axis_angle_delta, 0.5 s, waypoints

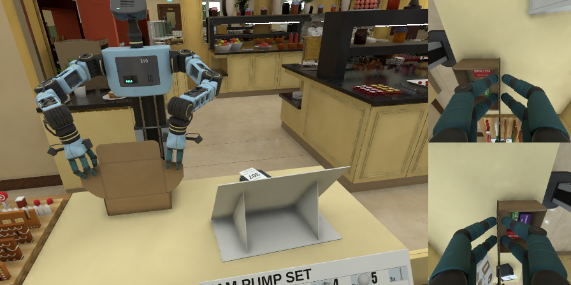R 600 -145 1005, -1 21 -98, -100 0 1, 7, tips 18 -12 131, 19 11 131, -19 10 131, -19 -11 131. L 599 151 1007, -1 -21 -98, 100 0 -1, 4, tips 18 11 131, 19 -10 131, -19 -10 131, -19 10 131. Base. Camera 1434 212 1491, -89 10 -44, 13 99 -3

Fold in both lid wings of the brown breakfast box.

right position: -1.0 0.1 0.0; rotation: -0.02 0.00 -1.00 13.8; gripper: 0.0; thumb: 0.0 1.2 -0.4; index: 0.0 -1.6 -0.6; middle: 0.0 -1.8 -0.7; ring: 0.0 1.6 -0.6
left position: -0.9 -0.2 0.0; rotation: 0.00 -0.01 1.00 14.1; gripper: 0.0; thumb: 0.0 -1.9 -0.9; index: 0.0 2.7 -1.6; middle: 0.0 2.8 -1.6; ring: 0.0 -2.7 -1.5
base: 0.0 0.0 0.0
